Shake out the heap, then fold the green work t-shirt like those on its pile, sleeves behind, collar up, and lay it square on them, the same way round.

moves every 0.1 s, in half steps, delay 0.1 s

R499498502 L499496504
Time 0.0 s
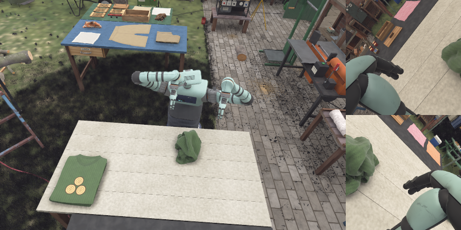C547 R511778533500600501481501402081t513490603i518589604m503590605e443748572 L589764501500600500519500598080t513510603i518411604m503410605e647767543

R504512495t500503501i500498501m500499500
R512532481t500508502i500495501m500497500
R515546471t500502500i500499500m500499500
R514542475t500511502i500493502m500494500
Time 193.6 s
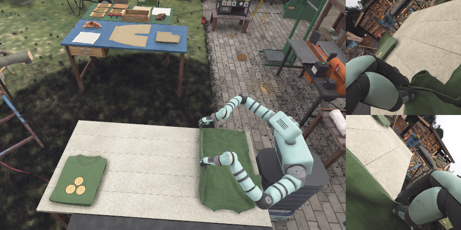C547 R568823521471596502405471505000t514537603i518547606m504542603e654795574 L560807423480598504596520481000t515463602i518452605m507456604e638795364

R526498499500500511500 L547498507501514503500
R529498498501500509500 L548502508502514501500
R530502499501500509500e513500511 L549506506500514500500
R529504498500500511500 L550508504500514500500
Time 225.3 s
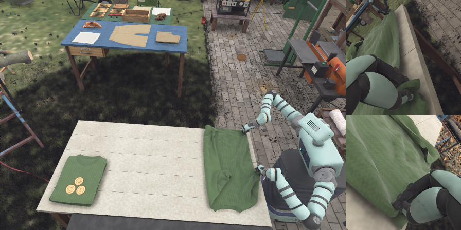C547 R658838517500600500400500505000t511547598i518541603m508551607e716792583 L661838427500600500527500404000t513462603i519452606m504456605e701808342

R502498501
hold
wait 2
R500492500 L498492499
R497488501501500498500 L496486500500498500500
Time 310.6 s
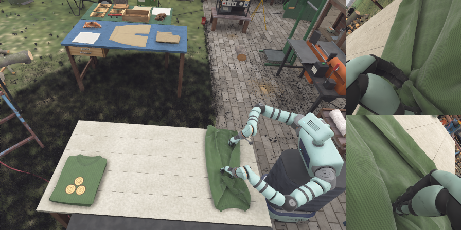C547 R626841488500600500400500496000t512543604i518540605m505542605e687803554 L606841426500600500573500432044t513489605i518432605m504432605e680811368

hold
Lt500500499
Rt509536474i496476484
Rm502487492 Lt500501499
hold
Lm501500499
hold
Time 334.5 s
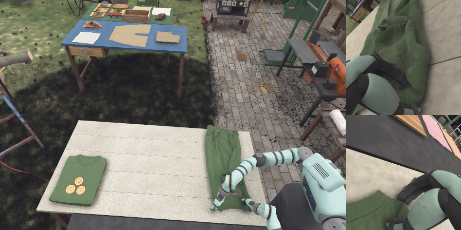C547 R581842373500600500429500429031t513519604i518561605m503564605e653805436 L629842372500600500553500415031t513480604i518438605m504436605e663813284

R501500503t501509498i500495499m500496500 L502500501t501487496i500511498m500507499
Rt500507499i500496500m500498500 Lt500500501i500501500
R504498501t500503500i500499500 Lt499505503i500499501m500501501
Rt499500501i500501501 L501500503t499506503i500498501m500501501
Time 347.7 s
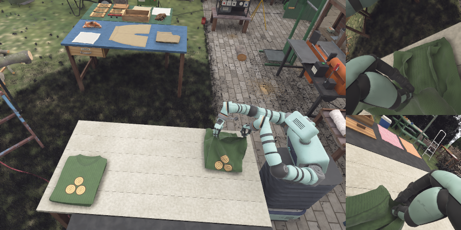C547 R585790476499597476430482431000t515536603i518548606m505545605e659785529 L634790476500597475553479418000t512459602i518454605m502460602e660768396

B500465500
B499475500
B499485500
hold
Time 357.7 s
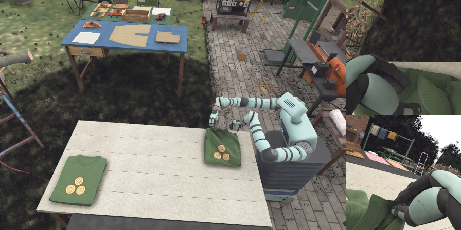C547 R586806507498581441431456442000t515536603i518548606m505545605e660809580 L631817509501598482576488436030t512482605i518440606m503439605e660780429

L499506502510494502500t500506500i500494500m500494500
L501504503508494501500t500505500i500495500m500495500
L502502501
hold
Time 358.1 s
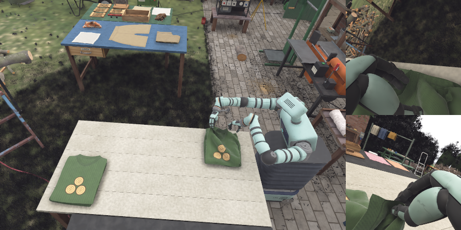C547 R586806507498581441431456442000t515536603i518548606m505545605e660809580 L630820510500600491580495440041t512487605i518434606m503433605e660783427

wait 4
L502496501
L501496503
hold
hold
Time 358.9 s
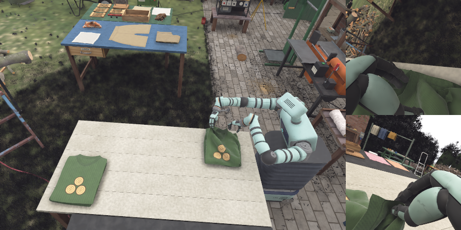C547 R586806507498581441431456442000t515536603i518548606m505545605e660809580 L629820510500600491580495440044t512489605i518432606m503432605e660783427

hold
L502498501501496503500
L500498500502492501500m500501500
L498498499502488501500
L497498501502484501500t500499500i500501500
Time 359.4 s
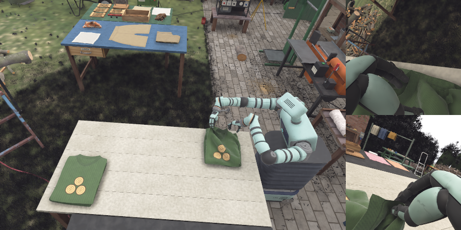C547 R586806507498581441431456442000t515536603i518548606m505545605e660809580 L629820510500600492582495443044t512489605i518432606m503432605e660783427

L497500501504480501500
L495500502504478501500i500500499
L495504502504478501500i500501500m500501500
L495506502504476501500
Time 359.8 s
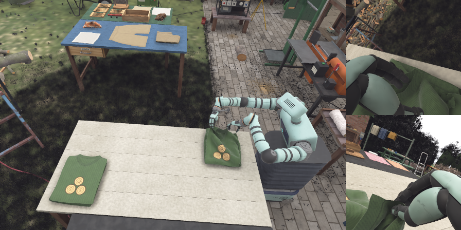C547 R586806507498581441431456442000t515536603i518548606m505545605e660809580 L628820511500600494589497455043t512488605i518433606m503433605e660782429

L493508502504476501500t501495500i500504500m500502500
L493510502504476501500t500498500i500502500
L495512502504474501500t500495499i500504499m500502499
L495512502504474501500t500499500i500501500m500501500
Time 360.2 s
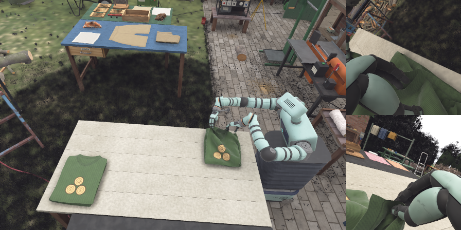C547 R586806507498581441431456442000t515536603i518548606m505545605e660809580 L626823511500600497595499470039t513487605i518435605m503434605e660780431

L495516502504478501500t500501500i500499500
L496522500504480501500i500499500
L497534501502482501500
L497540503499484502500
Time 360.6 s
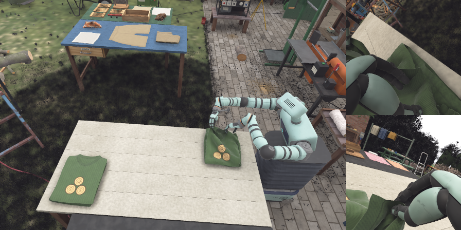C547 R586806507498581441431456442000t515536603i518548606m505545605e660809580 L624828512500600500599500490037t513485604i518436605m503435605e659780435

L497538503500488500500
L499532502500492500500
L502518501
L503502499
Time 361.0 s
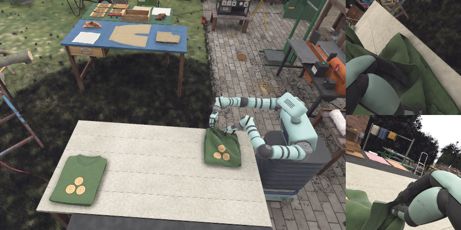C547 R585806507498581441431456442000t515536603i518548606m505545605e660809580 L623836512500600500600500499038t513486604i518436605m503435605e657784438

hold
hold
hold
L502502501500498500500t500499500
L502504501
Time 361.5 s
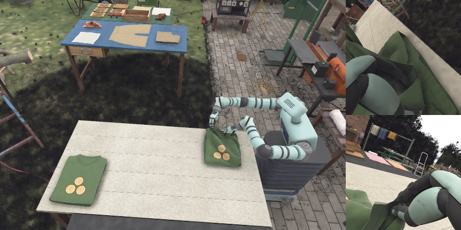C547 R586806507498581441431456442000t515536603i518548606m505545605e660809580 L623837512500600500600500500038t513486604i518436605m503435605e657784438

L502506501t500495500i500502500m500502500
L502506501t501491499i500505500m500503499
Lt501490498i500507499m500504499
Lt500493499
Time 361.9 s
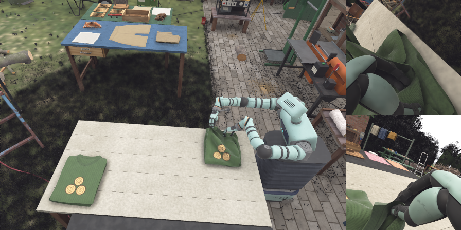C547 R586806507498581441431456442000t515536603i518548606m505545605e660809580 L623839513500600500600500500030t513480604i518438605m503437605e657785438

Lt500497500i500503500m500503500
Lt500500501
Lt500499500m500502500
Lt500494498i500505499m500504499
Lt500492498i500506499m500505499
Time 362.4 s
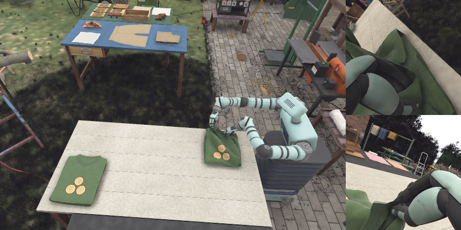C547 R586806507498581441431456442000t515536603i518548606m505545605e660809580 L623839513500600500600500500022t513476604i518443605m503441605e657785438

Lt501487496i499509498m500506499
Lt501486495i499510497m500506499
Lt502480492i499514495m501508498
Lt502482491i500513494m501509497
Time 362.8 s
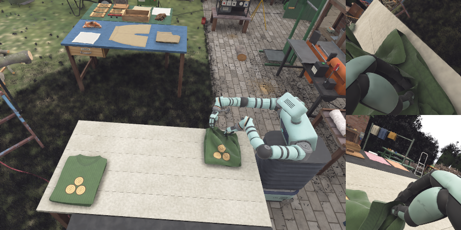C547 R586806507498581441431456442000t515536603i518548606m505545605e660809580 L623839513500600500600500500003t514465600i517451603m503447604e657785438

Lt502482491i500514494
Lt503479488i499517492m500508497
Li498518492m500508497
Lt503477486i497519491m500510496
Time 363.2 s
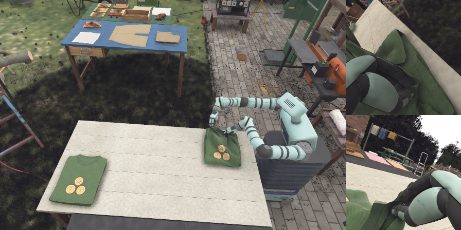C547 R586806507498581441431456442000t515536603i518548606m505545605e660809580 L623839513500600500600500500000t514461600i521453603m504451603e657785438

Lt503477485i495519491m500510496
Lt504476485i497520490m500510496
Lt505475484i498521489m501510496
Lt505474483i498522488m501511495
hold
Lt505474483i498523488
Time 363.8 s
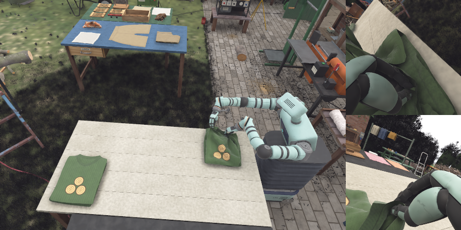C547 R586806507498581441431456442000t515536603i518548606m505545605e660809580 L623839513500600500600500500000t513460600i518453604m504452603e657785438

Lm501512495
Lt506473483
Lt506472482i498524487
Lm501512494
Lt506472481
Lm502512494
Lt506472481i498525486
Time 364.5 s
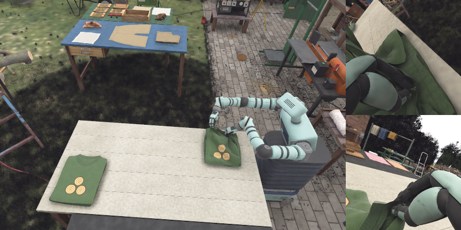C547 R586806507498581441431456442000t515536603i518548606m505545605e660809580 L623839513500600500600500500000t512460601i518453605m501456603e657785438

hold
Lm501511494
hold
hold
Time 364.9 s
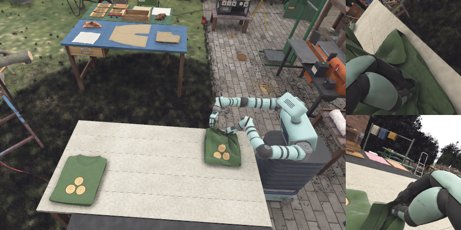C547 R586806507498581441431456442000t515536603i518548606m505545605e660809580 L623839513500600500600500500000t513460601i519453605m506455604e657785438

Li497525486
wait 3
R504498501498500499500 L504492500
R503500503496500500500 L504488500
R502502507496500500500 L504484500
R502504507494500500500 L504480500
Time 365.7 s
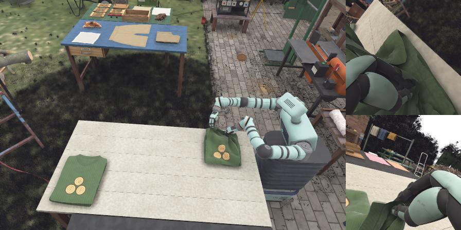C547 R586807507498580440431456443000t515536603i518548606m505545605e661810580 L623838512500600500600500500000t514460601i519453605m506455604e657784438

R503506510493500502500 L506476500498500499500
R503510510491500501500 L506474500
R502510511491500501500 L509474499
R502512511491500501500 L510472497
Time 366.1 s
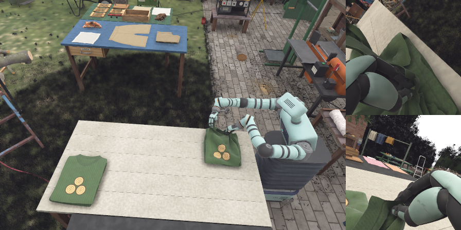C547 R585809509498577436431452445000t515536603i518548606m505545605e661814582 L624834513500600499600500500000t514460601i519453605m506455604e658782439

R502514511491500501500 L511472498496502500500
R503516514491500501500 L513474499492504499500
R503516514491500501500 L515476499490506498500
R501516513491500501500 L516476497492506499500
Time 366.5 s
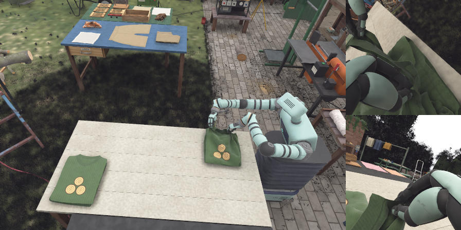C547 R585812512497572431431448449000t515536603i518548606m505545605e663819584 L626829512500600496600500499000t514460601i519453605m506455604e659777439

R501518513492500499500 L516478497491504501500
R504516512492500499500 L519480496491504501500
R504514512494500500500 L518482498494504500500
R503514510494500500500 L516484497494502500500
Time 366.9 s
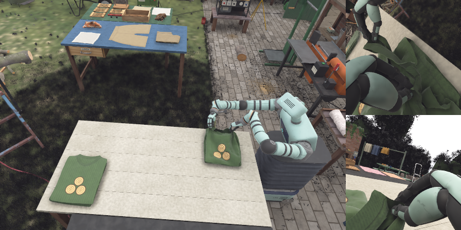C547 R585816514498568427431446452000t515536603i518549606m505546605e665824585 L629825512500600490600500496000t514460601i519453605m506455604e660773440

R503510508496500500500 L512486496
R504506506497500501500 L510490497496502499500
R503502503497500501500 L507492498
hold
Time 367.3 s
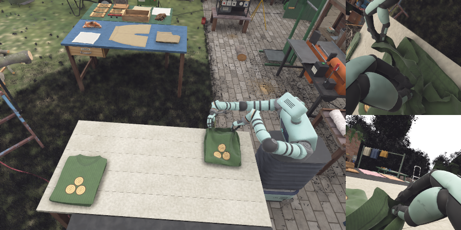C547 R585820517498565424431444454000t515536603i518549606m505545605e666828586 L632822511500599486600499494000t514460601i519453605m506455604e661771441

hold
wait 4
R502500501 L506498500
R503502503497500501500 L509498504497502501500
R502504507494500500500 L513498505496502500500
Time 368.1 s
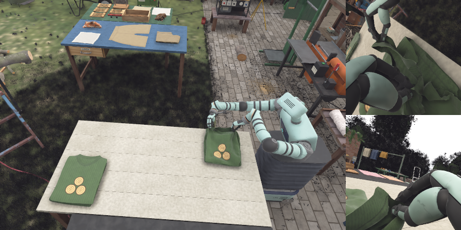C547 R585820517497564423432443454000t515536603i518549606m505545605e666828585 L632822511500599486600499493000t514460601i519453605m506455604e661770441

R501508509494500500500 L515500506494502500500
R503510510494500500500 L516502508494504500500
R503512510491500501500 L516504508494506500500
R501512509491500501500 L516506508494504500500
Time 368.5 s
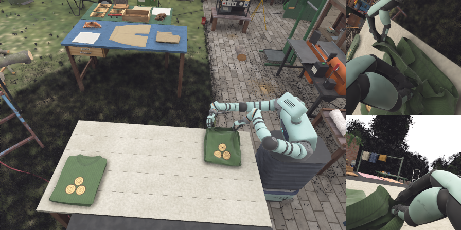C547 R585823519498561421432441457000t515536603i518549606m505545605e667831585 L635823512500598482600499491000t514460601i519453605m506455604e661769444

R500514511491500501500 L514508508492504499500
R502514511491500501500 L512510509491506501500
R503516510491500501500 L510510508493504502500
R502516507491500501500 L508512507494504500500
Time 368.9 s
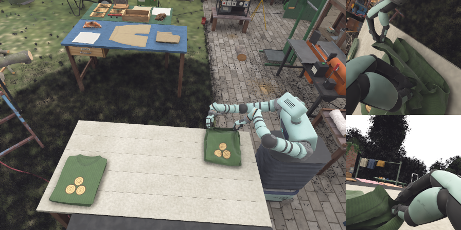C547 R584826521497555417432438461000t515536603i518549606m505545605e668835585 L637825514499597476599498488000t514460601i519453605m506455604e661769447

R502516507491500501500 L506514507494504498500e491522512
R502514507492500499500 L505516504496502499500
R502512505492500499500 L505516504496502500500
R502508505493500502500 L505516504
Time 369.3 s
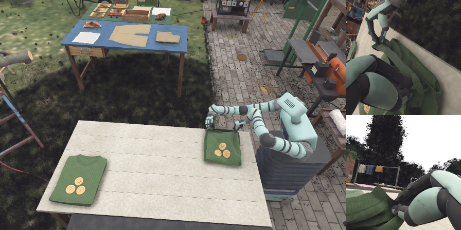C547 R584831523498549413432436466000t515536603i518549606m505545605e670839583 L638829515499596472599497485000t514460601i519453605m506455604e660771450

R502510505495502502500 L505516504498502499500
R503508503496502500500 L503512503498502499500
R504504501496500499500 L502508501498502499500
hold
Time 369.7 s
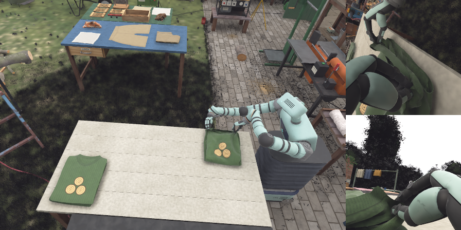C547 R584833524497545411432434469000t515537603i518549606m505545605e671841582 L638833516499595470599496484000t514460601i519453605m506455604e659773452

R503498499 L503498499
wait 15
Rm499487493
Rt503530481i498475487m499489494 Lt504475484i497522488m498511494
Rt500516492i498485493m499495497 Lt501488495i498513495m498505498
